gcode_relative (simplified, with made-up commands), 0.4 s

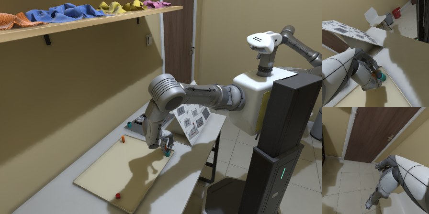R 427 -522 362, 0 0 -100, 100 0 0, 104, tips 9 -10 133, 25 112 135, 7 113 135, -11 113 131. L 224 462 60, 0 0 -100, -43 90 0, 36, tips 14 -24 134, 25 -76 135, 7 -77 135, -11 -44 71. Base. Camera -539 856 819, 78 -38 -49, -46 -89 -5

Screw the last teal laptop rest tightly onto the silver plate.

T2 G91 G1 X-1.7 Y-0.7 Z-19.4 A0.0 B0.0 C0.0 S36.5
